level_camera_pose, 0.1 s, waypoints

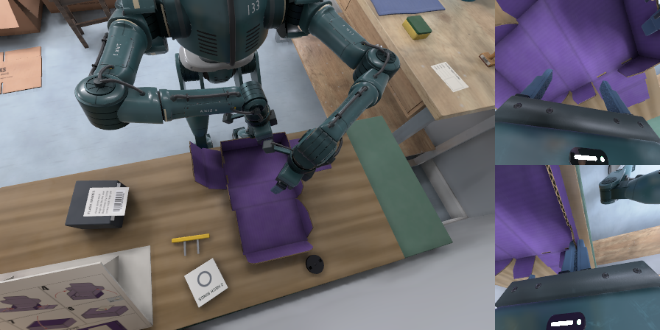R 107 628 365, 30 95 7, -22 0 98, 3. L 151 604 220, -10 99 5, 54 1 84, 90. Base. Camera 1463, 7 92 38, 100 -8 0
R527657341530595507478500598003 L538651305490599505554501584090 B500500500

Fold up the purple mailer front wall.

R527659341531595507479500598000 L541649305489599503540501592090
